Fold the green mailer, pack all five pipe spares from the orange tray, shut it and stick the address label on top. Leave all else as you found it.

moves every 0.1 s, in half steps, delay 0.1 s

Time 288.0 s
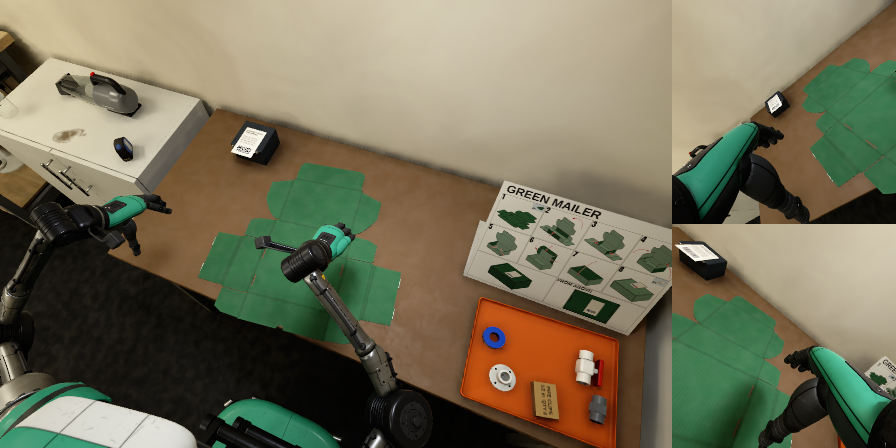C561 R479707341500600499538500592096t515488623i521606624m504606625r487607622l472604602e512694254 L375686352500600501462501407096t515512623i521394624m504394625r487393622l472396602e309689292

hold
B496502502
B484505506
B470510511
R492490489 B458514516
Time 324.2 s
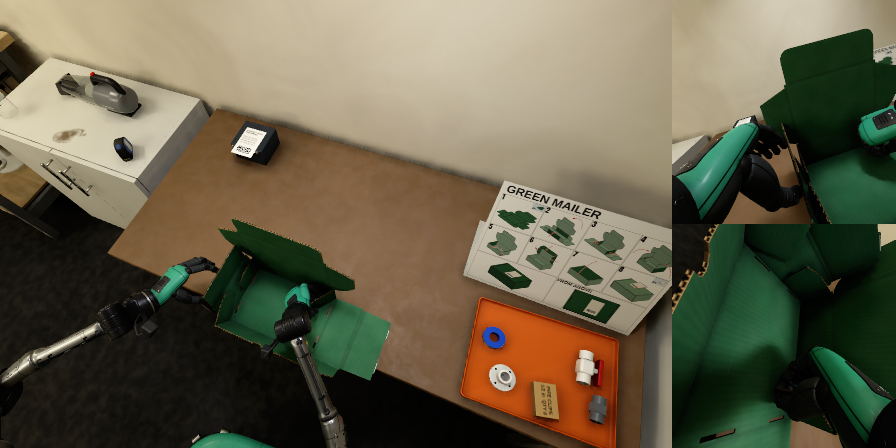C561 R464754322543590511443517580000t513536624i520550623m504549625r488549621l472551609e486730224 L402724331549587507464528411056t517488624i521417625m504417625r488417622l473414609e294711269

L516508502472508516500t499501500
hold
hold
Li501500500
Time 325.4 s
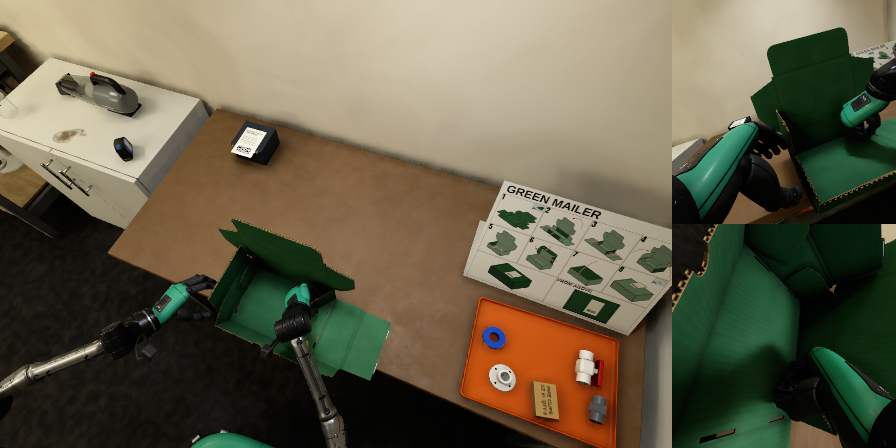C561 R464754322543590511443517580000t513536624i520550623m504549625r488549621l472551609e486730224 L399732320558577527467552421057t516489624i521417625m504417625r488417622l473414609e284715256

L503530464524480490500e509566447
L515522479511460496500
L523516489504448499500i500501500
L525514497503448501500
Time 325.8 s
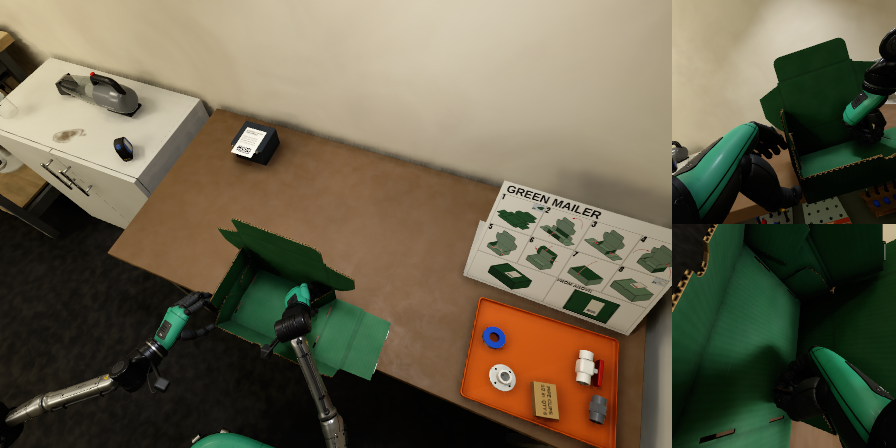C561 R464754322543590511443517580000t513536624i520550623m504549625r488549621l472551609e486730224 L400736315552570549489562423057t515489624i521417625m504417625r488417622l473414609e292732247

L530502520504462509500
L535494544503480518500i500501500
L529490536506506519500e530494544
L520492513507528519500e478466532
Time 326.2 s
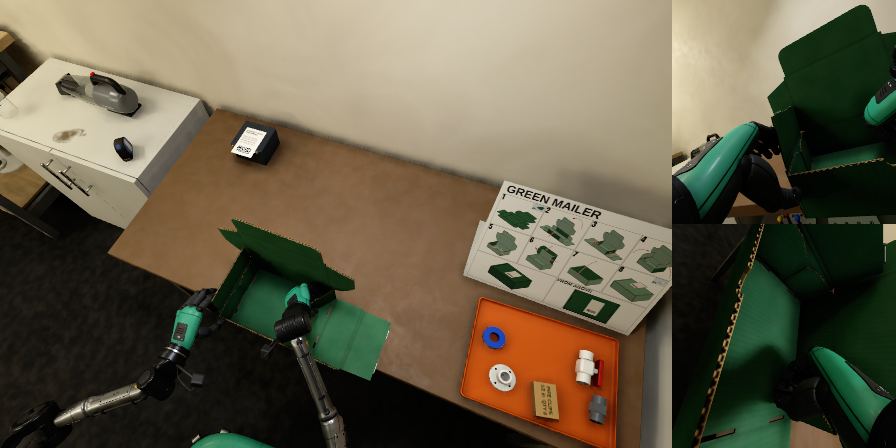C561 R464754322543590511443517580000t513536624i520550623m504549625r488549621l472551609e486730224 L405736321537572558494564424058t514491624i520418625m504417625r488417622l473414609e306740251

L513492501511538517500e457456521
R504530494 L516490498510540515500e457452521
L516496498502538516500t500496500i502499500
L517502500495536519500t500495500
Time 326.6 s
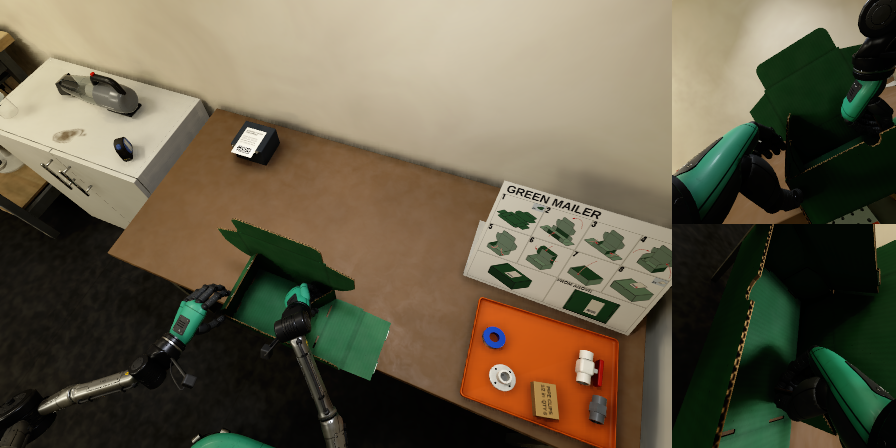C561 R464754322543590511443518580000t513536624i520550623m504549625r488549621l472551609e486730224 L408734320542575550464565433060t515492624i519416625m504417625r488417622l473414609e298731257

L517506500492534523500i503500500
L517508500490534523500t500494501i503501501
L515508500490534523500t501496500r500501500l500502500
L516506502492536523500t501493500i500504500m500501500r500505500l500506500
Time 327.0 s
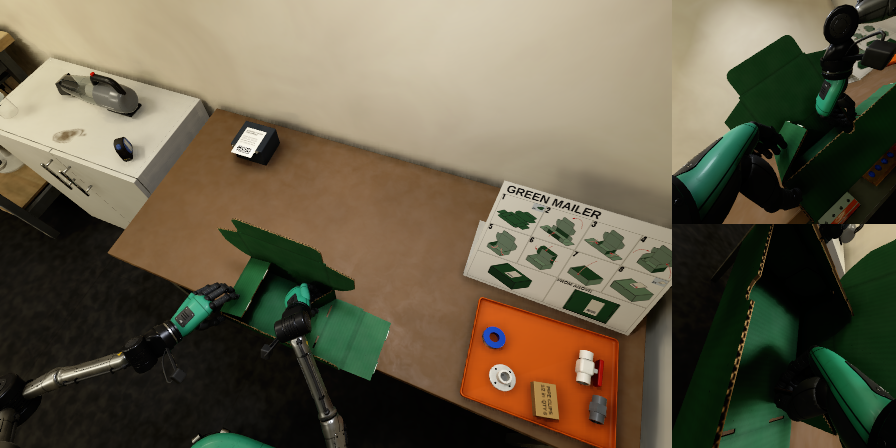C561 R464754322543590511443517580000t513536624i520550623m504549625r488549621l472551609e486730224 L410735319540584537441554440060t514491625i521415626m504417625r488417622l473415609e295720264

L515508500493540526500t501492500i499505500m500502500l500505500
L516512496495544530500
L515512494495546532500t501493500i500505500m500502500r500502500l500501500
L517514495494546535500t500493499m500503500r500502500l500502500
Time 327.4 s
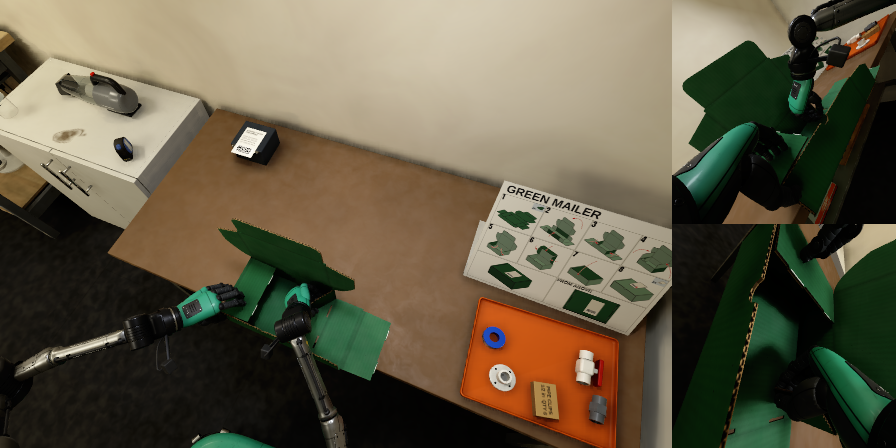C561 R464754322543590511443517580000t513536624i520550623m504549625r488549621l472551609e486730224 L413737317528593522413534464053t515487625i520420626m504419625r488422622l473420609e298709272

L518522497495538541500r500503500
L519530499495526547500t500496500l500502500
L513532501494512543500t499497500
L509530505493502535500t498499500i500499500
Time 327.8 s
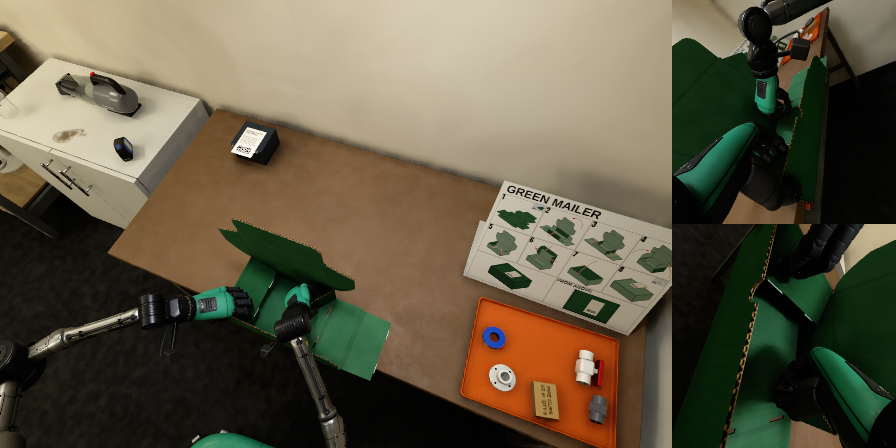C561 R464754322543590511443517580000t513536624i520550623m504549625r488549621l472551609e486730224 L415741316505599516403508478050t517486624i521421625m504421625r488424621l473422609e309704281

L505532507493498531500t498499500
L502528506494496528500m500499500
L489520500494492524500t498499500
L478512498496492517500t498500500i500499500
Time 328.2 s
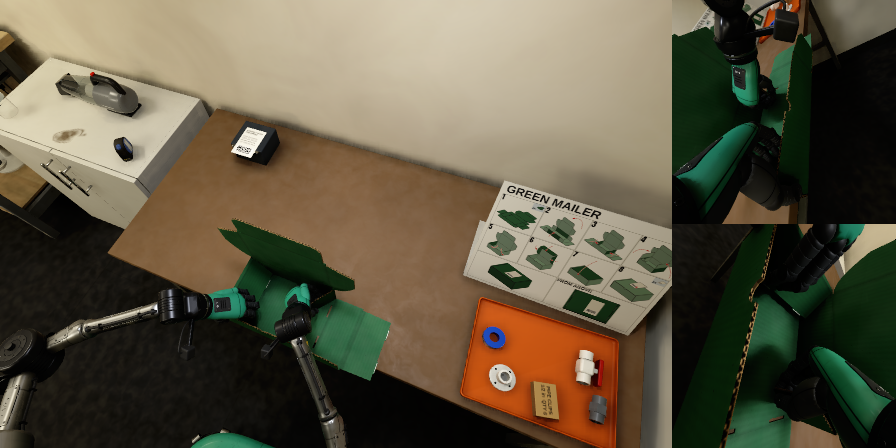C561 R464754322543590511443517580000t513536624i520550623m504549625r488549621l472551609e486730224 L414745316485598511404488476050t516486624i521420625m504420625r488423622l473422609e317703284

L473506509497514508500t499502500i500497500m500497500r500494500l500492500
L475504525497540503500t500504500r500494500e488492498
L491506549491550499500t500503500r499495499e516494507
L507508566488548498500t500496500i500503500m500503500r499499500l500503500
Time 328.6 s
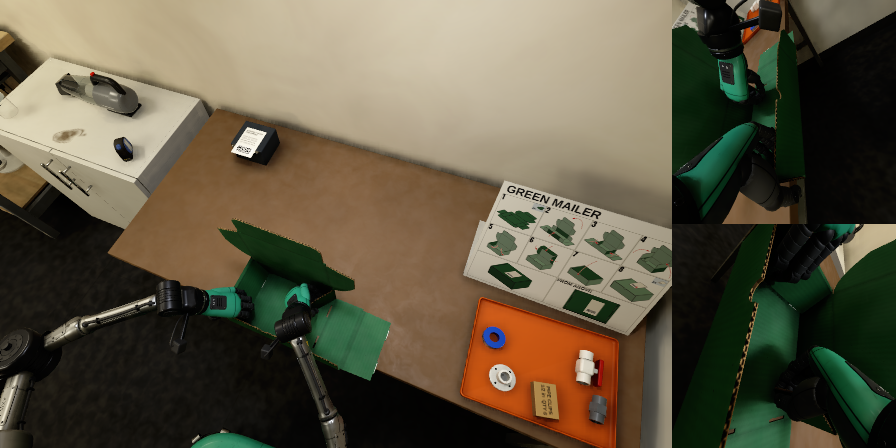C561 R464754322543590511443517580000t513536624i520550623m504549625r488549621l472551609e486730224 L410746322485598511401485503056t515489624i521418625m504417625r488415621l473415609e317702285

L514512561500538494500t500494500i500505500m500500501
L513514549517526489500l500504500
L509516539525520488500t500496500i500505500m500499500l500504500
L509514539527518487500t500496500i500501500l500504500
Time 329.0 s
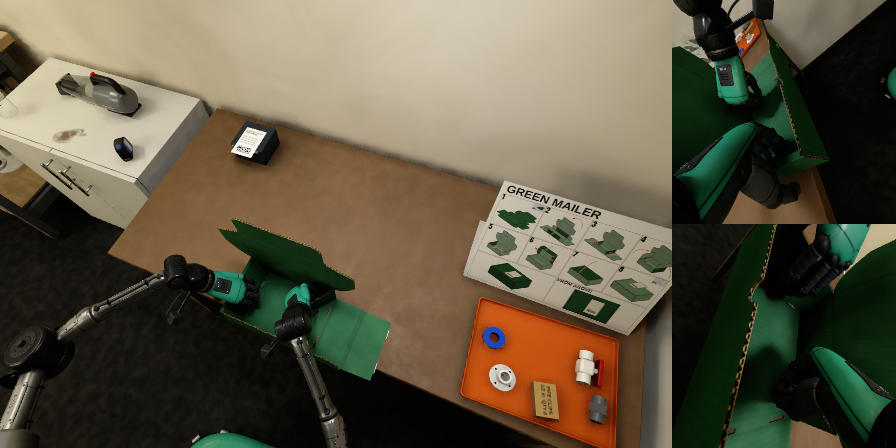C561 R464754322543590511443517580000t513536624i520550623m504549625r488549621l472551609e486730224 L412748331494597522403489520049t515483624i521421626m504417626r487416622l473420609e321704286

L509516539527518487500i500500499l500504500
L509516539527518487500t500497500i500499500l500504500
L512512541527518487500t500497500l500504500
L511508539525518488500t500497500i500501500l500504500
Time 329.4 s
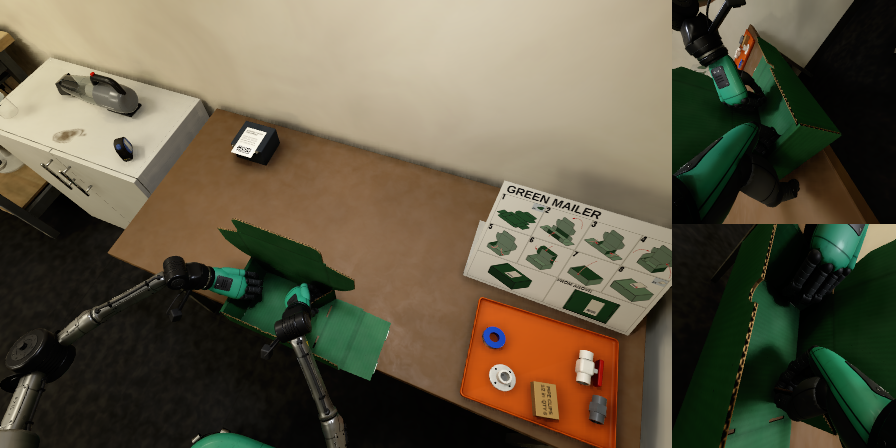C561 R464754322543590511443517580000t513536624i520550623m504549625r488549621l472551609e486730224 L415750340508591541405493532047t515479624i521418625m504417625r487416622l472425609e320707284

L508504525516512491500t500497500i500501500l500504500
Lt500497500i499500500l500504500
Lt500497500l500505500
Lt500497500l500505500
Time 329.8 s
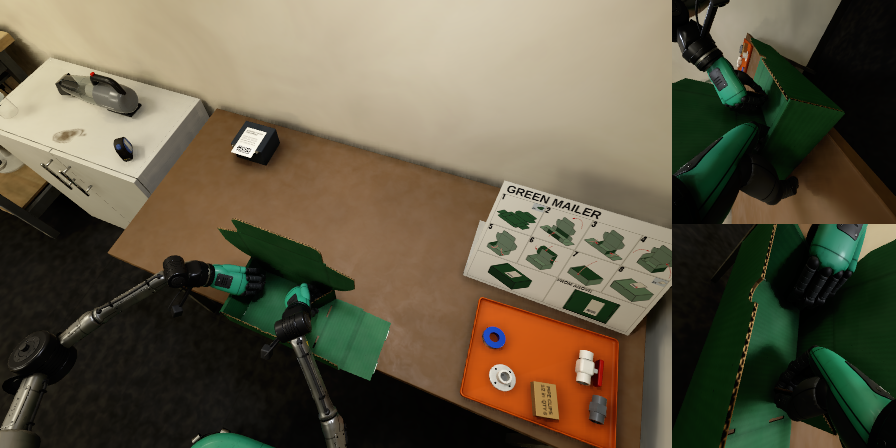C561 R464754322543590511443517580000t513536624i520550623m504549625r488549621l472551609e486730224 L416750343513587547407495536044t515476624i521416625m504417625r487416622l472430610e320708284

Lt500497500i501500500l500502500
Lt500497500i501500500l500500499
Lt499497500
Lt499497500
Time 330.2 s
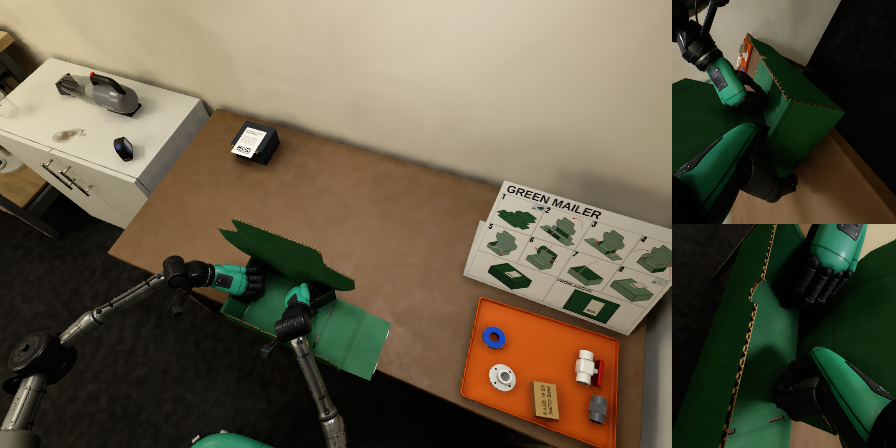C561 R464754322543590511443517580000t513536624i520550623m504549625r488549621l472551609e486730224 L416750343513587547407494536041t515472624i521415625m504417625r487416622l472431609e320708284

Lt500497500
Lt500497500
L499504503t500497500
hold
Lt500498500i499500500
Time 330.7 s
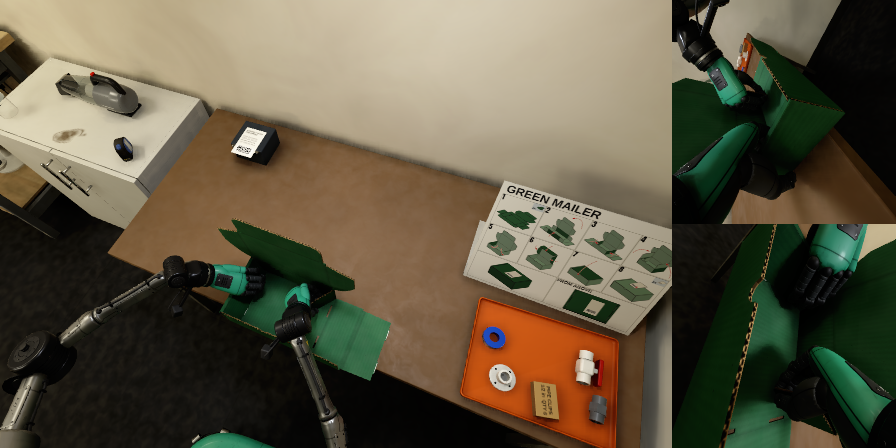C561 R464754322543590511443517580000t513536624i520550623m504549625r488549621l472551609e486730224 L415750343513587547407495536037t515468624i521415625m504417625r487416622l472430609e320708284

Lt500497500
hold
Lt500497500
Lt500497500
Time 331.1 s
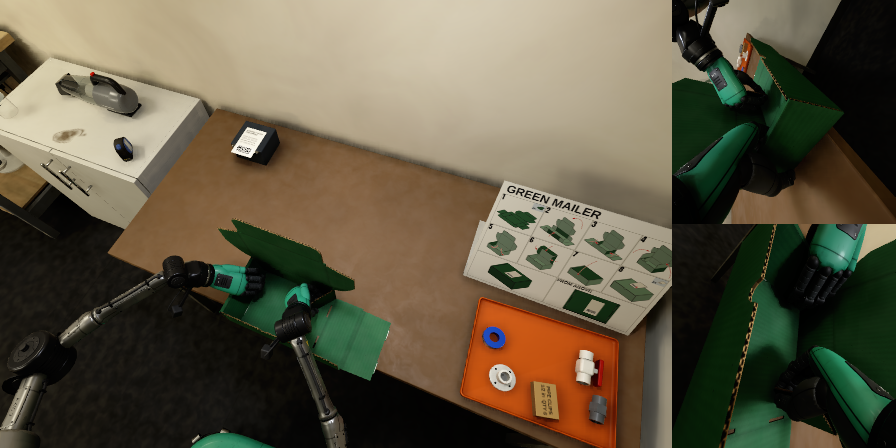C561 R464754322543590511443517580000t513536624i520550623m504549625r488549621l472551609e486730224 L415750343513587547407495536034t515465624i520414625m504416625r487416622l472430609e320708284

hold
Lt500497500
Lt500497500
Lt500497500
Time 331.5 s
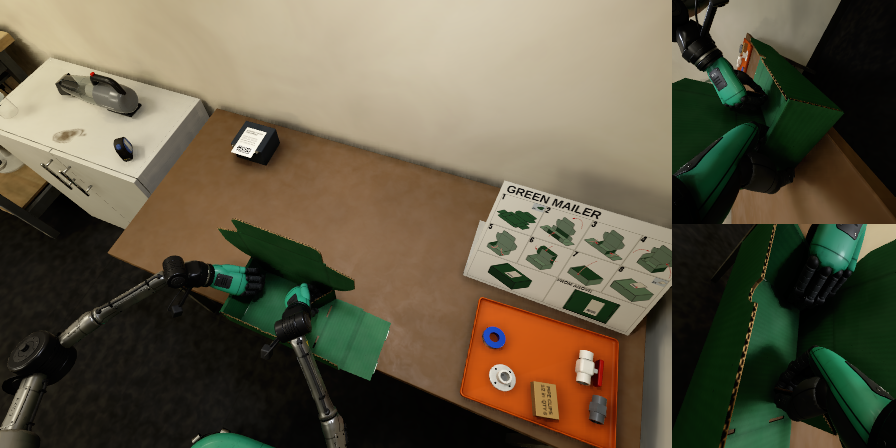C561 R464754322543590511443517580000t513536624i520550623m504549625r488549621l472551609e486730224 L415750343513587547407494536031t515461625i520414625m504416625r487416622l472430609e320708284

Lt500497500
Lt500496500
Lt501490496i500506500m500503500r500501500l501489501
Lt503476488i500515499m500508499r501504500
L501502504t505465479i500523497m500512498r501505499
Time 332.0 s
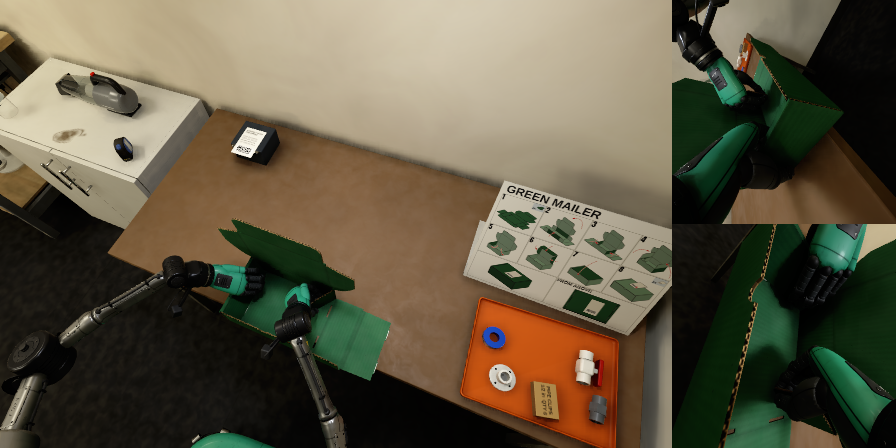C561 R464754322543590511443517580000t513536624i520550623m504549625r488549621l472551609e486730224 L415750343513587547407494536026t515458624i520415625m504417625r487416622l472424610e320708284

L500502504i500522497r500506499l500499500
L499502503i500522497m501511498r500505499l500500499
L499500503i500521497m501511498r500505500
L499500503t504470482i500520497r500504500l500501500
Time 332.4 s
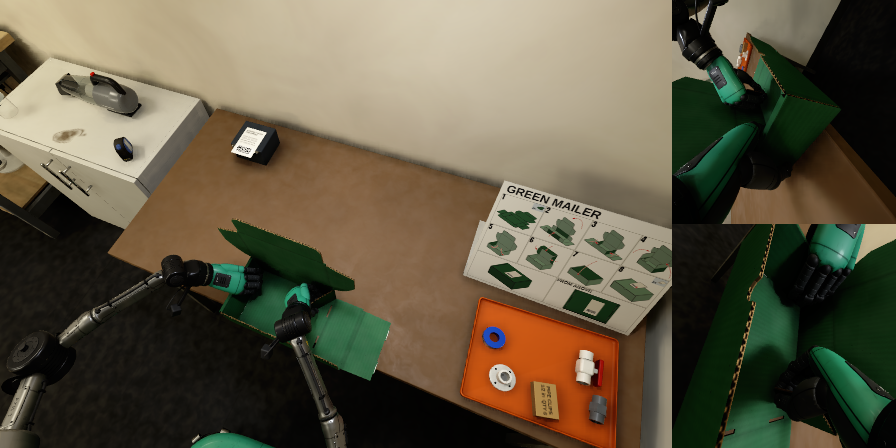C561 R464754322543590511443518580000t513536624i520550623m504549625r488549621l472551609e486730224 L414750344513587547407495536015t516452622i521422625m504423625r488423621l473420609e319708284

L499500503m500509498r500504500l500503500
L499498503t503472484i499512497r500504500
L497498503t503470484i499513496m500506499r500504500
Li499514496r500504500l500503500
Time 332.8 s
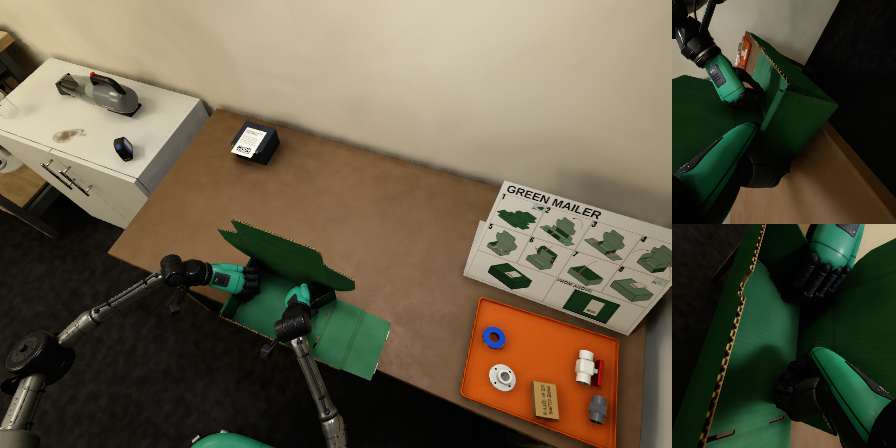C561 R464754322543590511443518580000t513535624i520550623m504549625r488549621l472551609e486730224 L413750344512587547407494536004t516447621i521428625m504428624r488428621l473423609e319708284

L500500504t502476488i499512497m500505499
Lt501480490i500510498
Lt501477487i500513497m500507498l500502500
Lt502474485i500515496r500505499l500502500
L501508502507500495500t501478488i499512497m500506498
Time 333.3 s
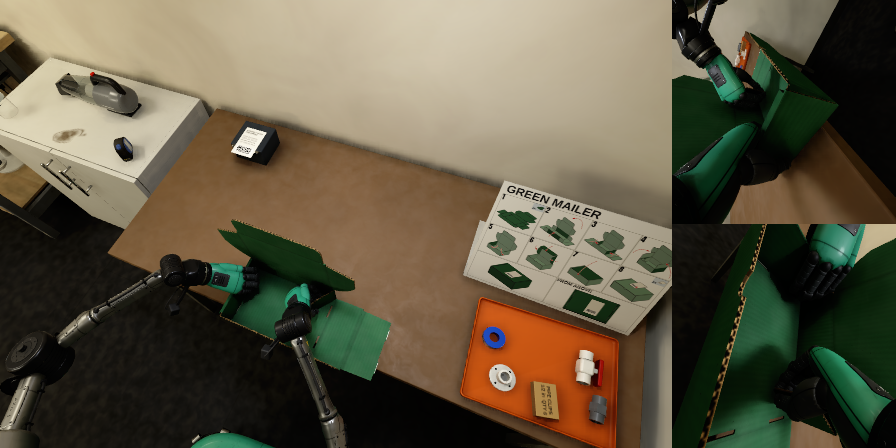C561 R464754322543590511443518580000t513535624i520550623m504549625r488549621l472551609e486730224 L413750344512587547407493536004t516447622i521428625m504427624r488428622l473426609e319708284

L500516500514500492500t500482491i499510498m500505499r500504499l500499500
L499520498520502490500t500484492i499508498l500499500e469510487
L497522499525504488500t499486493i499507499m500503499e463512482
L498522501522504489500t499486493i499505499r500502500
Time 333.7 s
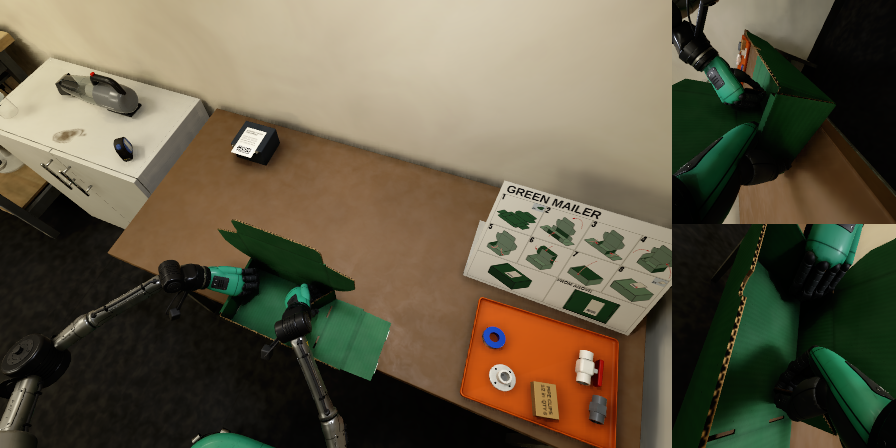C561 R464754322543590511443517580000t513535624i520550623m504549625r488549621l472551609e486730224 L413750344515581556406493534005t517448623i521429625m504428624r487429621l473426609e315708282

Lt500483492i500505499m500501500
Lt499483492i500504499r500501500
Lt499484492
hold
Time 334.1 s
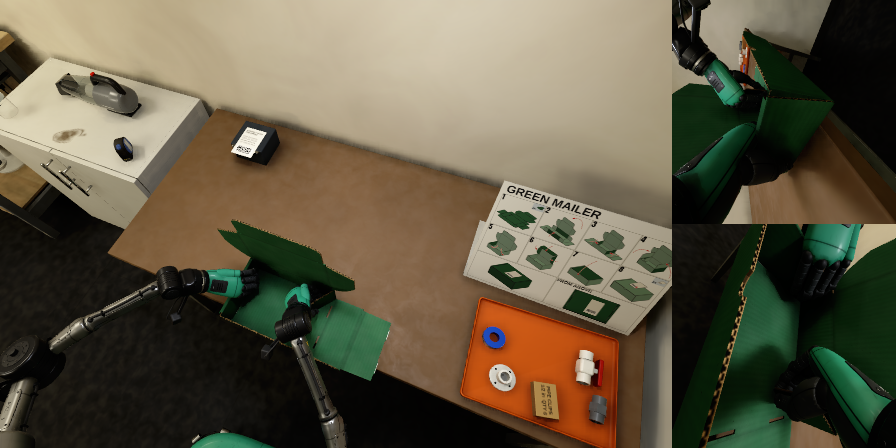C561 R464754322543590511443517580000t513535624i520550623m504549625r488549621l472551609e486730224 L413749344516579559406494534005t519449623i521429625m504428625r487429622l473426609e314709282

L498526501513504495500r500501500
L500528500519504494500t498485493i500503499
L501528497524504495500
L501530497526504494500
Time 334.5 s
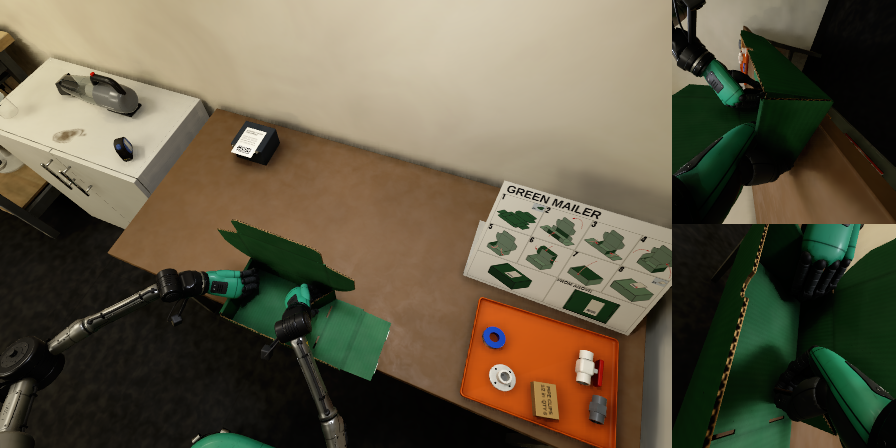C561 R464754322543590511443517580000t513535624i520550623m504549625r488549621l472551609e486730224 L414749344516574565406492532006t520450623i521429624m504428625r487429622l473426609e313709281

L502532499519504494500
Lr500499500
hold
Lt497486494
L502532499t499494498i500501500r500501500
